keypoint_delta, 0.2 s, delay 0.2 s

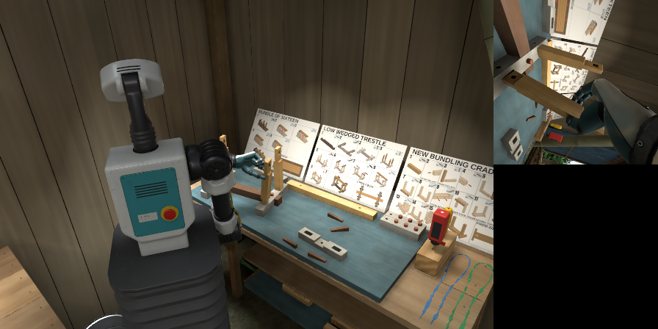R 28 740 1304, 79 41 -45, 52 -7 85, 26, tips 16 26 124, 23 67 125, 7 66 125, -10 43 56, -22 42 51. Base. Camera 960, -3 47 88, 100 7 0

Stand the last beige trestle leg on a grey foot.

R494507513510485506494489481t502536486i498481494m499481492r500500500l501499501 B500500500
